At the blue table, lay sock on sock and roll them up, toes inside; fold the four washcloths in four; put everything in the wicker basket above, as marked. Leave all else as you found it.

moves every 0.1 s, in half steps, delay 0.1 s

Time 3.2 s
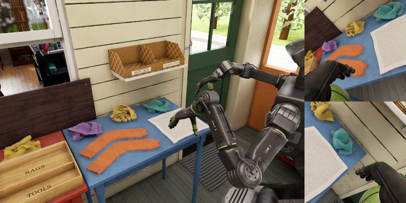C527 R579641549499600500423499564096t515488623i521606624m504606625r487607622l472604602e653616582 L535641456501600500577499436096t515512623i521394624m504394625r487393622l472396602e574638383

B504534491
B504537490
B505541490
B505545489
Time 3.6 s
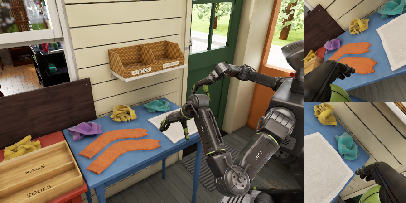C527 R571641542499600500425499566096t515488623i521606624m504606625r487607622l472604602e647616575 L525641450501600500575499434096t515512623i521394624m504394625r487393622l472396602e564638377

B506549488
B506552487
B506554487
B506556487
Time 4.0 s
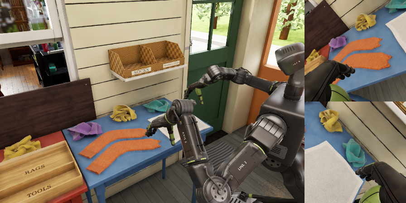C527 R558641531499600500427499568096t515488623i521606624m504606625r487607622l472604602e636616561 L508641440501600500573499431096t515512623i521394624m504394625r487393622l472396602e545638367

B507559486
B508561485
B508562484
B507563484
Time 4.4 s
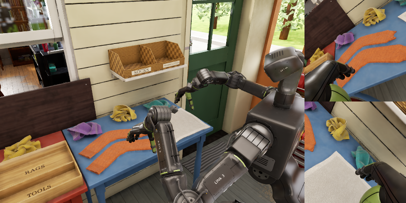C527 R539641516499600500431499572096t515488623i521606624m504606625r487607622l472604602e617616541 L485641428501600500569499428096t515512623i521394624m504394625r487393622l472396602e516637352

B507564484
B507564485
B508565485
B508565484
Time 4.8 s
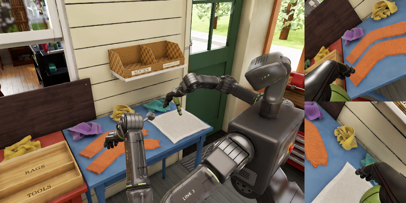C527 R523641504499600500434499575096t515488623i521606624m504606625r487607622l472604602e604616528 L465641419501600500566499425096t515512623i521394624m504394625r487393622l472396602e496637343

B508564484
B507562485
B507561485
R504498500 B507560485
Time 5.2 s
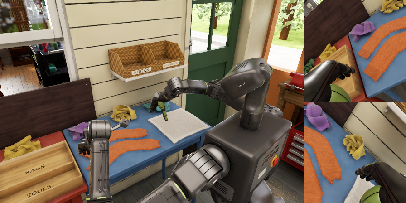C527 R502641491499600500438499578096t515488623i521606624m504606625r487607622l472604602e582616508 L440641409501600500562499422096t515512623i521394624m504394625r487393622l472396602e463637330

B507558486
B506555487
B506553487
B506549487
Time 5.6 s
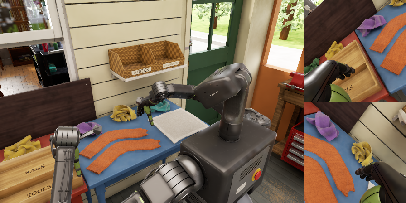C527 R487641482499600500441499580096t515488623i521606624m504606625r487607622l472604602e569616498 L421641402501600500559499419096t515512623i521394624m504394625r487393622l472396602e445637323

B506546489
B505543490
B504539490
B504535491
